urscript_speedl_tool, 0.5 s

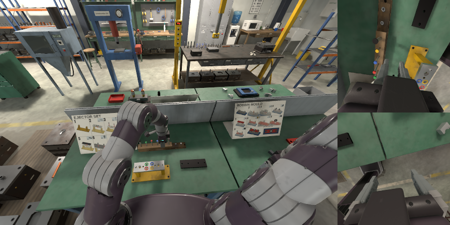R 492 601 224, 0 100 0, 100 0 2, 94. L -41 700 437, 0 100 -1, 9 -1 -100, 29. Base. Camera 859, 0 69 72, 100 0 0

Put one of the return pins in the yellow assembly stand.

speedl(in_tool([0.000, 0.000, 0.000, 0.00, 0.00, 0.00]), a=5) # right
rq_move(0) # right
speedl(in_tool([0.081, -0.105, 0.053, 0.00, 0.00, 0.00]), a=5) # left
rq_move(177) # left
set_base([0.000, 0.000, 0.000])
